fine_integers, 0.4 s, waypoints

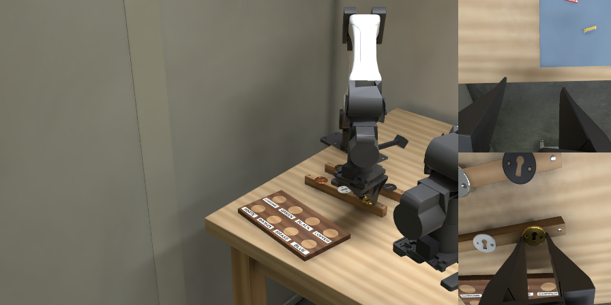R 246 -58 37, 2 1 -100, -19 98 0, 31. L 397 297 113, -2 -1 -100, 4 100 -1, 75. Camera 1181 820 832, -48 -74 -47, -83 56 -4
24568,-5761,3709,-3031,31020,80,3074,39679,29687,11259,-680,-31189,145,7500

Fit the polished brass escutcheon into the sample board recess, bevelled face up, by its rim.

37017,-7138,6794,-5919,29505,536,2683,39678,29686,11259,-681,-31189,145,7500
